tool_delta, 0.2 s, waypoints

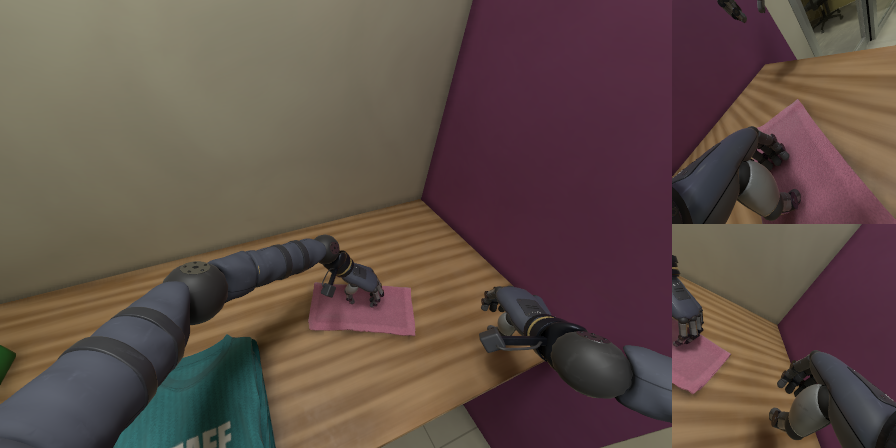R 322 508 285, 4 97 26, 13 -26 96, 28, tips 15 25 124, 21 69 126, 4 69 125, -13 69 122, -28 71 109. L 76 671 427, 0 100 1, -100 0 8, 42, tips 15 -18 124, 21 -76 125, 4 -75 125, -13 -76 122, -27 -78 109. Base. Head 0 41. Camera 700, 0 66 75, 100 0 0

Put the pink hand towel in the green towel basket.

R500500500500500500499t500500500m500500500r500500500l500500500 L499501501500500500501t500500500i500500500m500499500r500500500l500500500 B500500500
